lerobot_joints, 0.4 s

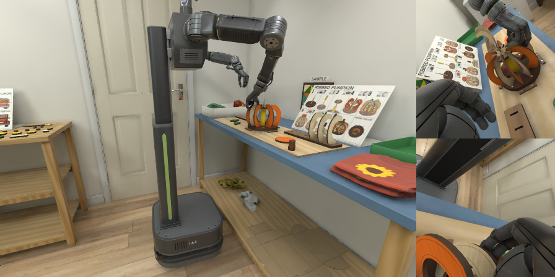R joints 83 37 -118 101 107 -42 -101, 423 -85 930, 34 12 -93, -78 58 -22, 23, tips 8 19 105, 21 57 106, 5 52 105, -8 34 55, -18 33 50. L joints 88 64 -102 103 111 -46 -42, 489 217 1061, 0 0 -100, -34 94 0, 18, tips 13 -24 104, 20 -55 106, 6 -54 105, -8 -34 55, -18 -33 50. Torso joints 859. Base. Camera -157 -1121 1088, 26 92 -28, 96 -28 -1
{"right_j1.pos": 82.9, "right_j2.pos": 36.9, "right_j3.pos": -118.2, "right_j4.pos": 101.0, "right_j5.pos": 107.2, "right_j6.pos": -42.2, "right_j7.pos": -101.5, "right_grip.pos": 29, "right_thumb_x.pos": 8.3, "right_thumb_y.pos": 18.6, "right_thumb_z.pos": 104.7, "right_index_x.pos": 21.2, "right_index_y.pos": 57.2, "right_index_z.pos": 105.5, "right_middle_x.pos": 5.2, "right_middle_y.pos": 51.8, "right_middle_z.pos": 105.4, "right_ring_x.pos": -8.2, "right_ring_y.pos": 33.9, "right_ring_z.pos": 55.2, "right_little_x.pos": -17.8, "right_little_y.pos": 32.8, "right_little_z.pos": 50.0, "left_j1.pos": 88.4, "left_j2.pos": 63.8, "left_j3.pos": -102.5, "left_j4.pos": 103.4, "left_j5.pos": 110.9, "left_j6.pos": -46.3, "left_j7.pos": -42.5, "left_grip.pos": 22, "left_thumb_x.pos": 12.8, "left_thumb_y.pos": -24.1, "left_thumb_z.pos": 104.3, "left_index_x.pos": 19.8, "left_index_y.pos": -54.9, "left_index_z.pos": 105.7, "left_middle_x.pos": 5.7, "left_middle_y.pos": -54.5, "left_middle_z.pos": 105.3, "left_ring_x.pos": -8.4, "left_ring_y.pos": -34.0, "left_ring_z.pos": 55.4, "left_little_x.pos": -17.7, "left_little_y.pos": -33.2, "left_little_z.pos": 49.8, "t1.pos": 859.0, "forward.pos": 0.0, "left.pos": 0.0, "turn_left.pos": 0.0}

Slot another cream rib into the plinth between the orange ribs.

{"right_j1.pos": 83.1, "right_j2.pos": 41.2, "right_j3.pos": -120.2, "right_j4.pos": 106.0, "right_j5.pos": 101.7, "right_j6.pos": -31.0, "right_j7.pos": -84.1, "right_grip.pos": 0, "right_thumb_x.pos": 18.0, "right_thumb_y.pos": 57.3, "right_thumb_z.pos": 89.1, "right_index_x.pos": 17.7, "right_index_y.pos": 37.0, "right_index_z.pos": 98.8, "right_middle_x.pos": 4.2, "right_middle_y.pos": 35.3, "right_middle_z.pos": 96.7, "right_ring_x.pos": -8.2, "right_ring_y.pos": 33.9, "right_ring_z.pos": 51.9, "right_little_x.pos": -16.8, "right_little_y.pos": 32.8, "right_little_z.pos": 47.2, "left_j1.pos": 88.5, "left_j2.pos": 63.8, "left_j3.pos": -102.5, "left_j4.pos": 103.5, "left_j5.pos": 110.8, "left_j6.pos": -46.3, "left_j7.pos": -42.4, "left_grip.pos": 23, "left_thumb_x.pos": 12.8, "left_thumb_y.pos": -23.9, "left_thumb_z.pos": 104.2, "left_index_x.pos": 19.8, "left_index_y.pos": -54.9, "left_index_z.pos": 105.7, "left_middle_x.pos": 5.6, "left_middle_y.pos": -54.9, "left_middle_z.pos": 105.4, "left_ring_x.pos": -8.4, "left_ring_y.pos": -34.6, "left_ring_z.pos": 55.2, "left_little_x.pos": -17.5, "left_little_y.pos": -33.3, "left_little_z.pos": 49.8, "t1.pos": 858.9, "forward.pos": 0.1, "left.pos": -0.1, "turn_left.pos": 0.0}
